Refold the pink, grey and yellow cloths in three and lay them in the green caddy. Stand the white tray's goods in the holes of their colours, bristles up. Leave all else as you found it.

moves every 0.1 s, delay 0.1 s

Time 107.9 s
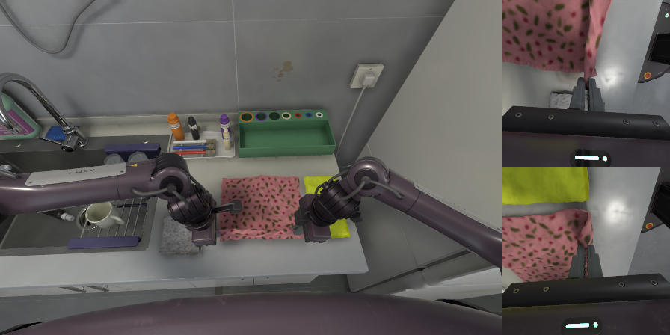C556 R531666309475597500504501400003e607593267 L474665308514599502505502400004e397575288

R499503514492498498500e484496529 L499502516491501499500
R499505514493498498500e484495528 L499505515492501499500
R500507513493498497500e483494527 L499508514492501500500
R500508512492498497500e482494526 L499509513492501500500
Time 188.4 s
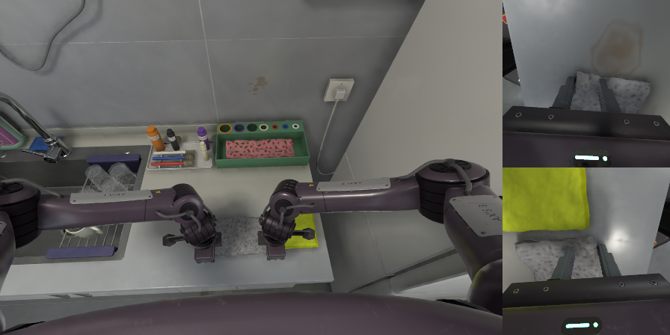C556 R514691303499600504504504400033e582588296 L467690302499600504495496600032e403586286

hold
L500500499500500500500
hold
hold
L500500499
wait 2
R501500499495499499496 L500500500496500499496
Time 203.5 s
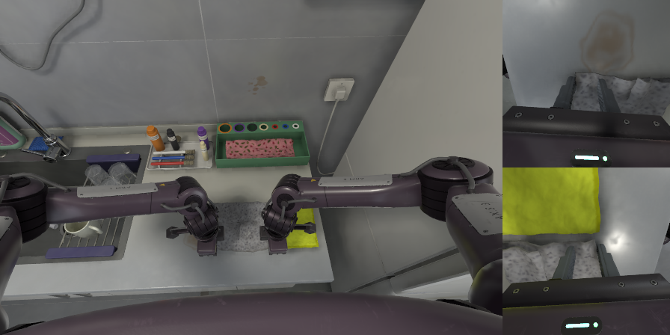C556 R516691307499600502505502400030e582587296 L469690306500600501496499600030e405585288

R500500501498500500496
L500500500500500500496
R500500499500500500496
L500500499500500500496
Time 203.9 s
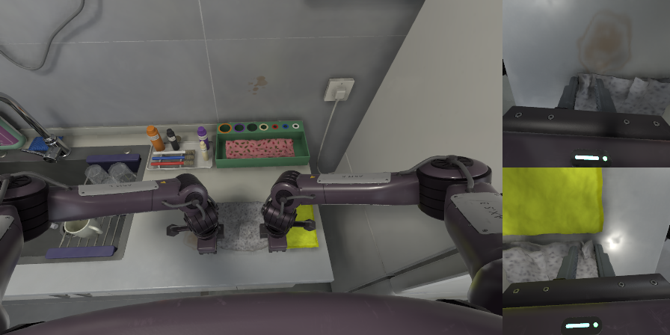C556 R516691308499600501505501400022e582587297 L469690307500600500496500600026e406585288

R500500499500500500496
L500499499500500500496
hold
L500500499
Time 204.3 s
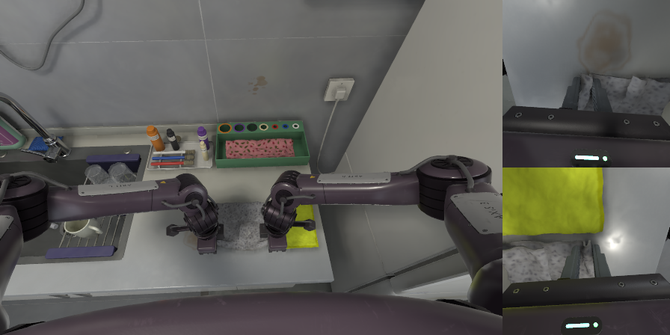C556 R516691308499600501505501400018e582587296 L469690307500600500496500600018e405585288

hold
R500500499500500500496 L500500499500500500497
R500501500499500499500
R500501501499500499496 L500500500499499500496
L499500501
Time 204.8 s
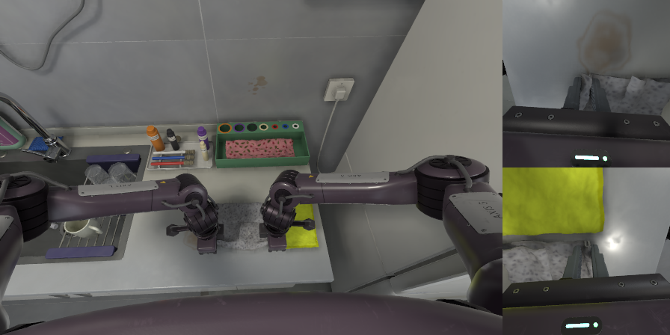C556 R516691308500600500505500400010e581587297 L469690307500600500495500600012e406585288

R501500501500500500497 L500500501500500500497
R500501502 L500500502
R500501502500500500497 L500500501500500500497
hold
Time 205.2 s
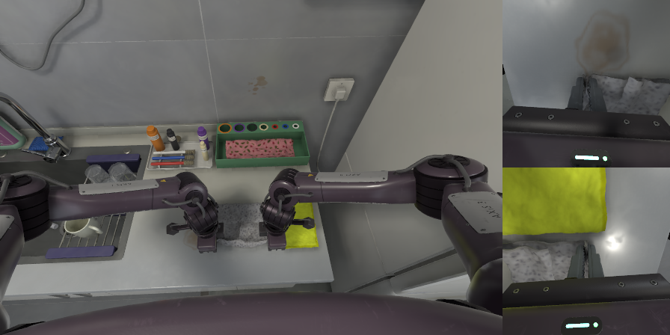C556 R515691309500600500505500400003e580587297 L469690308500600500495500600004e406585288

L500500500
hold
hold
R501501500500500500506
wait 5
R501497501 L500496500
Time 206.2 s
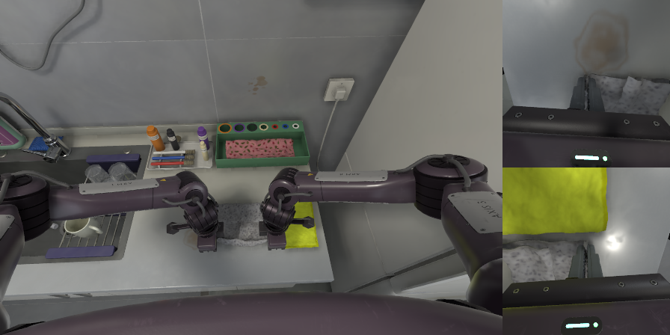C556 R515691309500600500505500400003e580587297 L469690308500600500495500600004e406585288

R501493503499501499500 L500492500499500500500
R501488505 L500489502498500500500
R500485507498500500500 L500487503497500500500
R500484509496500500500 L500484506496500500500
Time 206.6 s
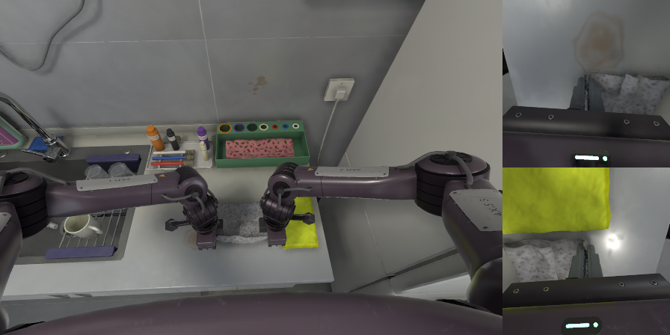C556 R516686311500600497504497400003e581585298 L468686309500600497495503600004e406583289

R500484511494500500500 L500484509495500500500
R499486513494500500500 L500486513495500500500
R499490514494500499500 L499490516494500500500
R498493517495500499500 L499493517494500500500
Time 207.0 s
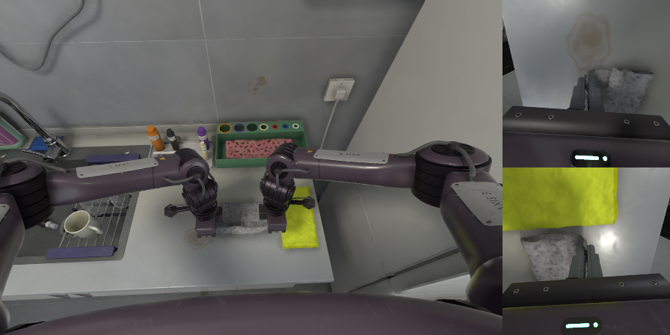C556 R515680318501599487504487401003e577582301 L468680316500599487495513599004e408581292

R499495518495500500500 L499495518495500500500
R500498518495500500500 L499498518495500500500
R499500518495500500500 L499500518495500500500
R499504517495500499500 L499503517495500500500
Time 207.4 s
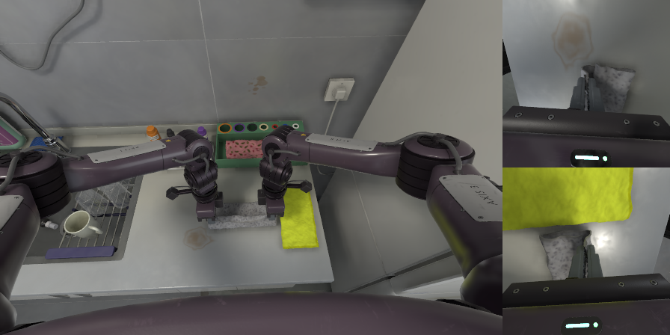C556 R515680325501598480504480402003e570580304 L468679323501598481495520598004e415580296

R499506516495500499500 L499506516495500500500
R499508514496500500500 L499508514495500499500
R500509511497500500500e470497503 L499509511496500499500e527498509
R501508507497500500500e471497503 L500508507497500500500e526497507
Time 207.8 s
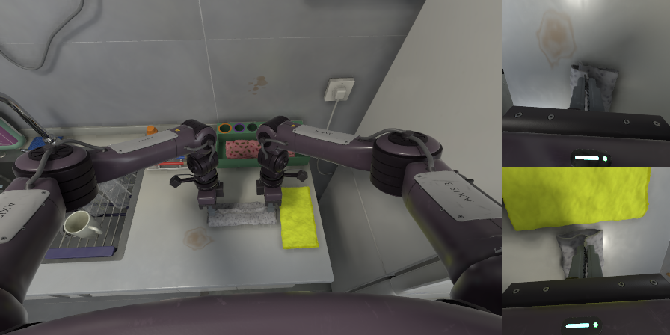C556 R515684332502596473504472404003e559580305 L468684330502596472496528596004e426580299

R500505506498500500500e476499501 L500505506e522499505
R500503502 L500503502
L500500499500500500500
hold
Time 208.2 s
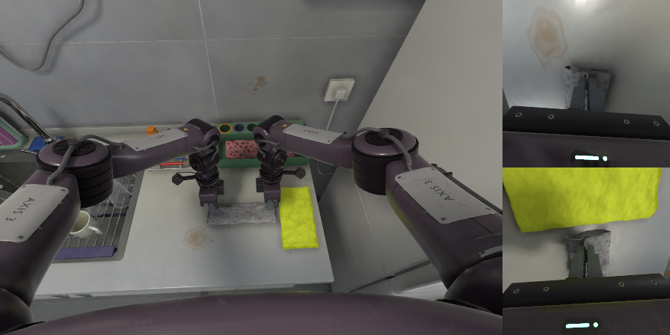C556 R514685334502596471504471404003e553580305 L468685332501596471496529596004e430579300

hold
R501499498
hold
hold
R501499497
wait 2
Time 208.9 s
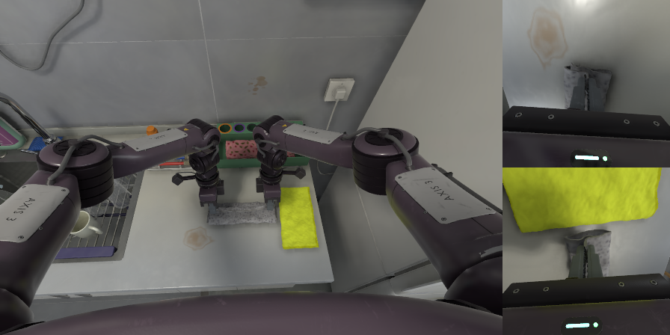C556 R515685334502596471504471404003e554580305 L468685331501596471495529596004e430580300

hold
R500498498501500500500 L499500498
R500498498502500501513 L499500499501500500512
R500499500502500501500 L499500500502500500500
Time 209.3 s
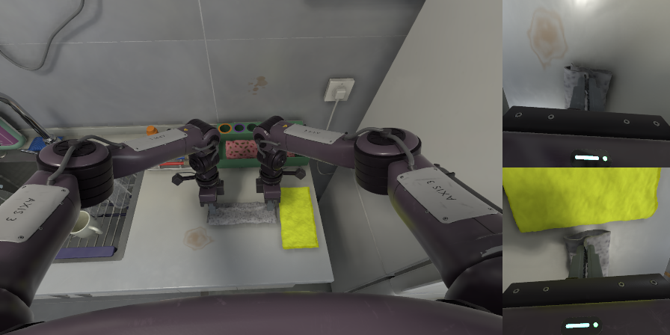C556 R515685334501596473504473404003e556580305 L467686332501596472495528596004e430580300

R500500503502500500525 L500500502503500500524
R500500505503500500500 L500499504504500500500
R500499506504500500516 L499499506504500501525
R500498509506500500500 L499498510505500501500
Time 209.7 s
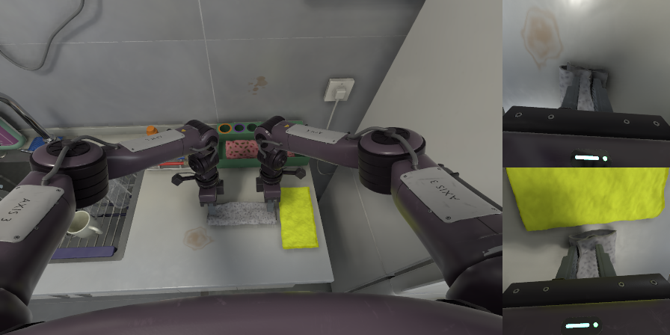C556 R514685337501598478504478403030e557580306 L467686335501597478495522597030e428579300

R500497513507500501500 L500497513507500500500
R500494515508500501500 L499494515508500500500
R499491515509500500506 L500491515509500500506
R499487511509500500500 L499487511509500501500
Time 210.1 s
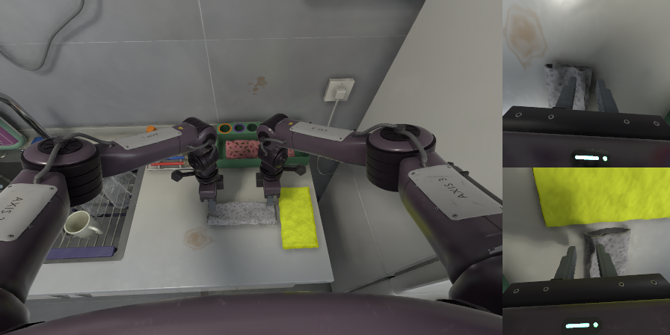C556 R514683343501599489505489401036e560578306 L467684341501599488495512599036e425577300

R500484506509499501504 L499484506509501501504
R501482499507493501500 L500482499507507500500
R501483494505488501500 L501483494505512500500
R501489494503491500500 L500489495503509500500
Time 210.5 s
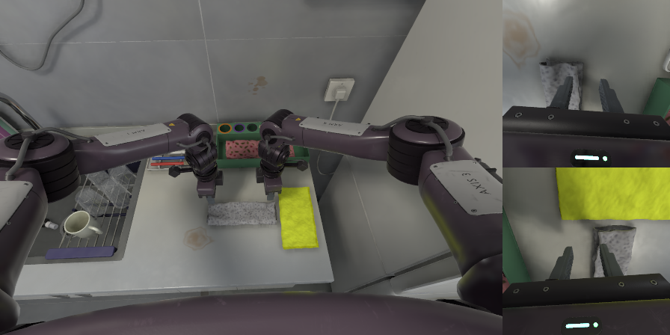C556 R514676344500600500514500401040e569573307 L467676342500600499505501600040e417573299

hold
hold
hold
hold
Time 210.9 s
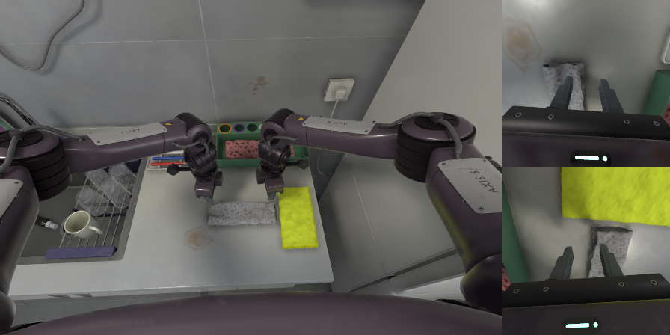C556 R514676344500600500517500401040e569573307 L467676341500600500508500600040e416572299

hold
R501499498500497500500 L500499497500503500500
R501499498500494501500 L499499497500506499500
R501499497500491501500 L498499497501509499500
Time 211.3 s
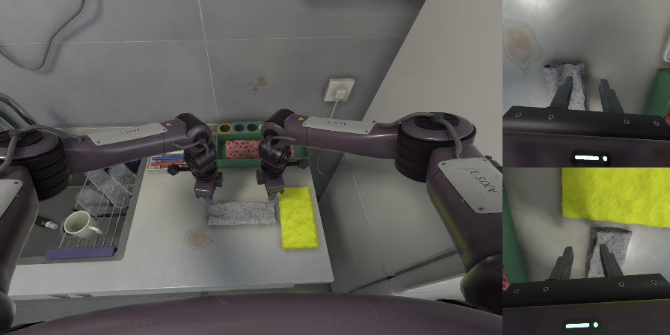C556 R514675343499600500523500403040e570573307 L466676341501600500514500599040e415572299

R502500496500489501500 L498499496501511499500
R503500495501487502500 L498500495501513498500
R503499495501486502500 L498500495501514498500
R503499495500485502500 L498499495500514499500
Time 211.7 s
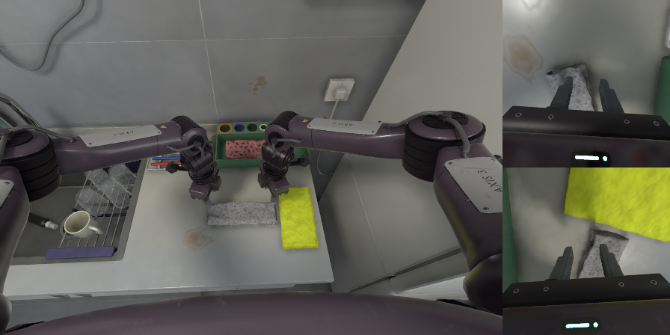C556 R515676342497600501543502410040e573571306 L466676339503600501534498594040e412571298

R502499495500485502500e502494501 L498499495500515499500e498494501
R502500495501485502500e502494501 L498500495501515498500e497494501
R502500495501485501500 L499500495501515498500
R501500494500486502500 L499499495501515498500
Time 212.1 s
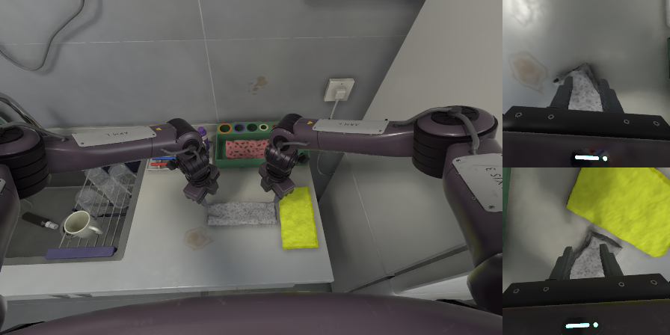C556 R516676340494600500562504422040e575569306 L465676338506600501555496584040e410569298

R501499495500486502500 L499499495501514498500
R501500495501485502500 L500500494501514498500
R501500494501485502500 L500500494501515499500
R501500494501486501500 L501500495501515499500
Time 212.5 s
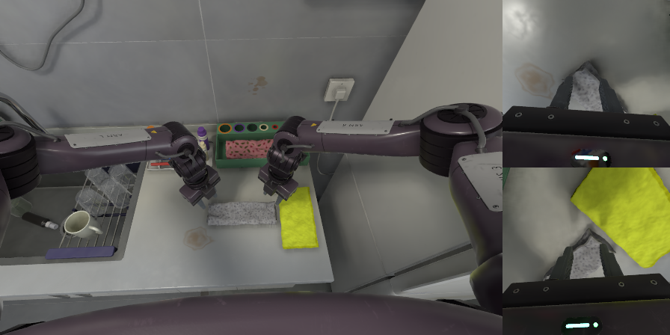C556 R516676338491600499578506438040e577568306 L465676336508600501572493569040e408567297

R500501495501485501500 L501500495501515499500
R500502495501485501500 L500501495501514499500
R500502495502485501500 L500502495502514499500
R500503494502485501500 L501503495502515499500
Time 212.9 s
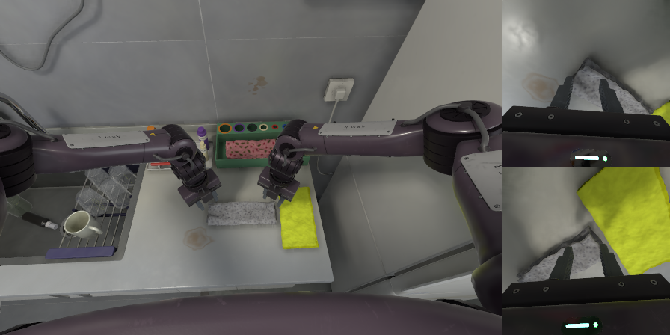C556 R516677336490600499589508455040e577567306 L465677334510600501584491553040e408566297

R500504494502486501503 L501503495501515499503
R500504495502486501500 L501504495502515499500
R501505494501485501500 L501505495502515500500
R499505494501485501500e495497502 L502505494502514500500e506498504
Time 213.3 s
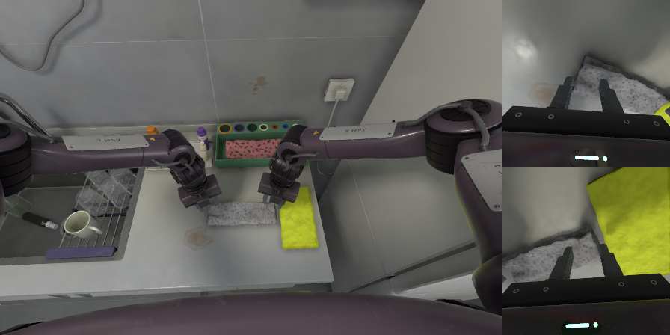C556 R516680334489599499597511480043e578566306 L466679332511599501595489529041e408566298

R499505494502486501500 L502505494502514499500
R498505495502487501500 L502505495501514499500
R499505495501488501500 L502505496501512499500
R500504496501490500500 L502504496501509499500
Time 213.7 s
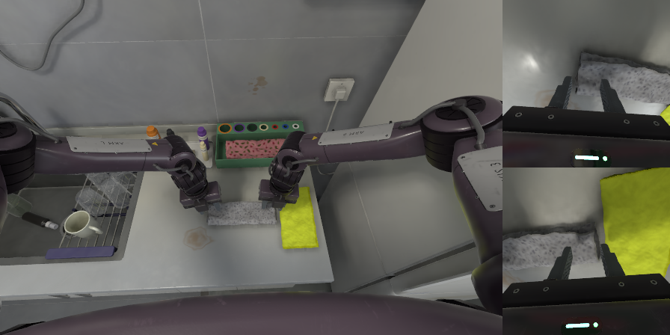C556 R516682332488599499599512500043e576566307 L466682330512599500599488510043e409565298

R500502497501493500500 L501503496501507500500
R499500498 L501501498501504500500
R500500498500499500500
hold
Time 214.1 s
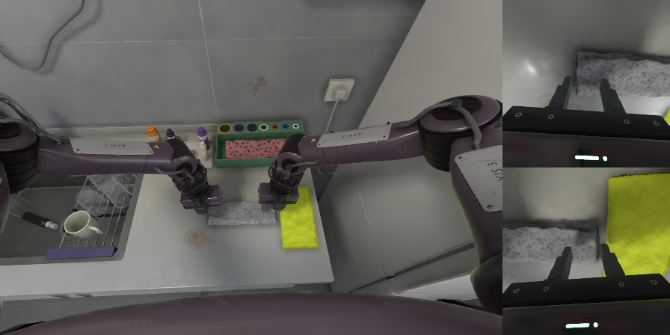C556 R515683332488599499599512504043e576566307 L466683330513599501599487505043e409565298

hold
hold
hold
R500499500
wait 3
R500507499501500501500 L500506499
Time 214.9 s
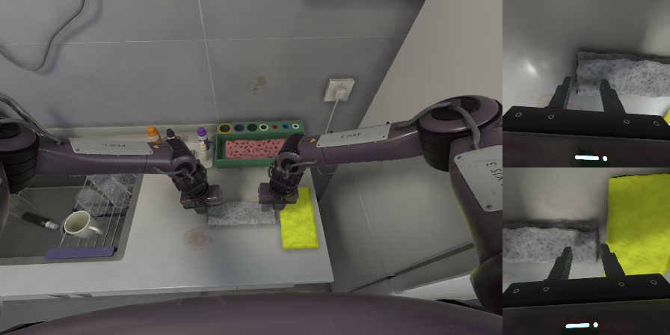C556 R515683332488599499599512504043e575566307 L466683330513599500599487505043e409565298

R500513499 L500513500
R501514499 L500514500
R500511499 L500511499
R500508499 L500508499
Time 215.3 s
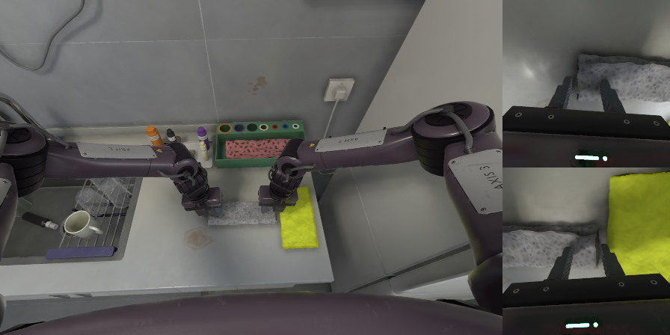C556 R515688332487599500599513505043e574569307 L466688330513599500599487505043e411569298

R500505498 L499505499
R501502499 L500502499
R501502499500500500497
hold
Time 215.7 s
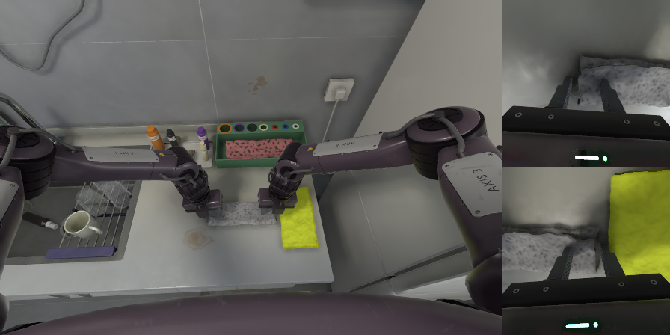C556 R515690332487599500599513505043e573570307 L466690330513599500599487505043e412570299

L500500499
R500500499500500500509
hold
hold
